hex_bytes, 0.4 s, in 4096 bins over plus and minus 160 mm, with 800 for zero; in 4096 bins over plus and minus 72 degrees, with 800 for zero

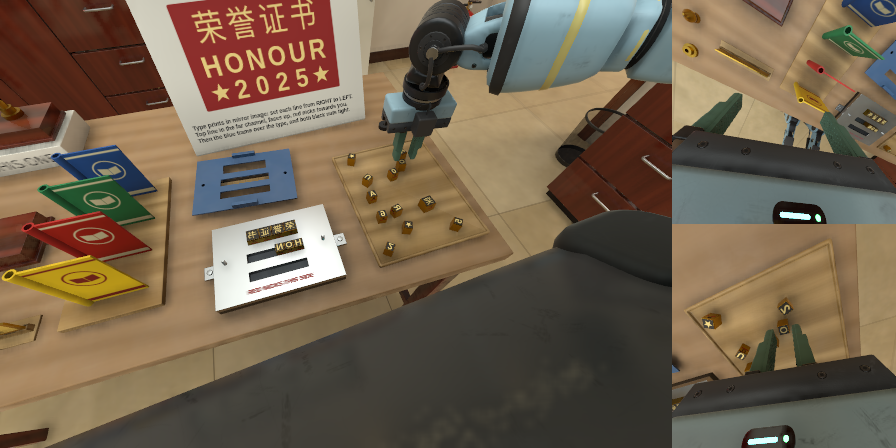R 142 375 406, 0 100 1, 99 0 16, 23. L -437 195 105, 0 100 0, 85 0 53, 110. Base. Head -20 58. Camera 428, 0 85 53, 100 0 0

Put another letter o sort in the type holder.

7DE7F58E88008007E4C9D800800800800800800000800800800800800
